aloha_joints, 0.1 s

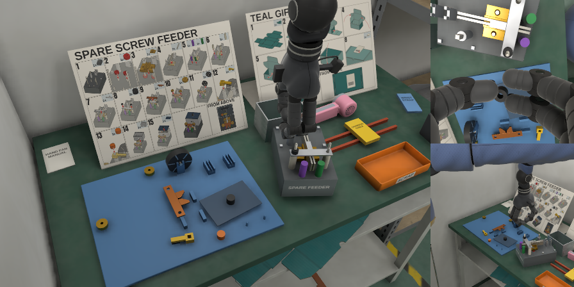R joints 97 57 -120 121 -67 -11 6, 607 -350 196, 3 -1 -100, -82 57 -3, 5, tips 0 -16 159, 15 10 159, -15 14 160. Torso joints 899. Base. Camera 268 198 734, 52 -51 -69, -69 -72 0
[1.688, 0.987, -2.089, 2.104, -1.171, -0.193, 0.102, 0.03, 0.000, -0.016, 0.159, 0.015, 0.010, 0.159, -0.015, 0.014, 0.160, 0.899, 0.000, 0.000, 0.000]

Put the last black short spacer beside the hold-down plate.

[1.731, 1.071, -2.149, 2.152, -1.153, -0.210, -0.133, 0.01, 0.000, -0.014, 0.158, 0.015, 0.010, 0.159, -0.015, 0.012, 0.159, 0.896, 0.000, 0.000, 0.000]
